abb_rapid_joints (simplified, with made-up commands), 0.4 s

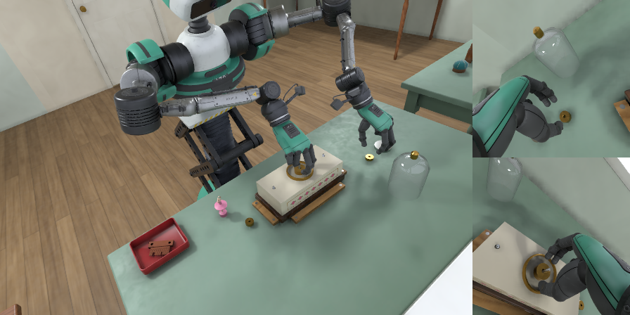R joints 107 27 -103 108 56 -76 89, 519 -7 107, 0 -2 -100, 100 -2 0, 40, tips 16 18 124, 25 73 126, 7 72 126, -10 41 58, -22 41 53. L joints 116 55 -123 105 56 -53 76, 578 246 58, 0 0 -100, -98 -17 0, 35, tips 15 -22 124, 24 -72 125, 6 -72 125, -10 -40 66, -22 -39 59. Torso joints 218. Base. Camera 965 -426 674, -68 35 -64, 56 81 -16
T_ROB_R: MoveAbsJ [106.8,27.2,-103.2,108.0,55.6,-76.2,89.0], v10, fine, tool0;
T_ROB_R: g_MoveTo 39.7;
T_ROB_R: Set_thumb [15.9,17.6,124.3];
T_ROB_R: Set_index [25.2,72.6,125.6];
T_ROB_R: Set_middle [6.9,71.9,125.6];
T_ROB_R: Set_ring [-9.9,41.5,58.4];
T_ROB_R: Set_little [-22.1,40.8,53.3];
T_ROB_L: MoveAbsJ [115.5,54.6,-123.4,104.8,55.9,-53.1,76.1], v10, fine, tool0;
T_ROB_L: g_MoveTo 35.1;
T_ROB_L: Set_thumb [15.1,-21.7,124.3];
T_ROB_L: Set_index [23.8,-71.6,125.4];
T_ROB_L: Set_middle [6.3,-72.1,125.0];
T_ROB_L: Set_ring [-9.7,-39.9,65.8];
T_ROB_L: Set_little [-21.5,-39.3,59.4];
Set_torso [217.8];
Set_base [0.0,0.0,0.0];

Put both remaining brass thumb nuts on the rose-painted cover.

T_ROB_R: MoveAbsJ [107.7,45.4,-104.5,116.4,55.8,-66.4,74.0], v300, fine, tool0;
T_ROB_R: g_MoveTo 38.9;
T_ROB_R: Set_thumb [15.0,19.8,124.3];
T_ROB_R: Set_index [24.1,73.7,125.6];
T_ROB_R: Set_middle [5.9,73.7,125.6];
T_ROB_R: Set_ring [-9.9,40.1,63.3];
T_ROB_R: Set_little [-21.8,39.9,58.2];
T_ROB_L: MoveAbsJ [115.2,54.4,-123.5,104.6,55.5,-52.8,76.5], v10, fine, tool0;
T_ROB_L: g_MoveTo 35.0;
T_ROB_L: Set_thumb [15.2,-22.1,124.3];
T_ROB_L: Set_index [23.8,-71.3,124.8];
T_ROB_L: Set_middle [6.3,-71.7,125.0];
T_ROB_L: Set_ring [-9.8,-40.4,65.5];
T_ROB_L: Set_little [-21.4,-39.0,59.5];
Set_torso [218.9];
